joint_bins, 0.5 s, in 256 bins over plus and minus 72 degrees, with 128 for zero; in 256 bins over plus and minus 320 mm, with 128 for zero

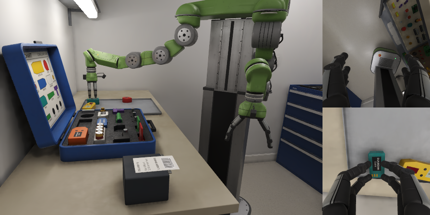R joints 75 50 17 32 138 123 11, 242 -783 915, 0 0 -100, 62 79 0, 21, tips 19 -18 147, 18 19 147, -18 19 147, -18 -19 147. L joints 7 -43 74 86 71 -161 166, 369 229 905, 0 0 -100, 19 -98 0, 126, tips 18 74 147, 18 -74 147, -18 -74 147, -18 74 147. Torso joints 710. Base. Camera 1199 364 1225, -82 -52 -26, -54 84 3

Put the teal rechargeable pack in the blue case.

128 127 126 129 129 125 129 106 128 122 128 128 134 128 128 134 128 128 122 128 128 128 128 128 128 128 128 255 128 128 128 128 128 128 128 128 128 128 128 128 128 128 128 128
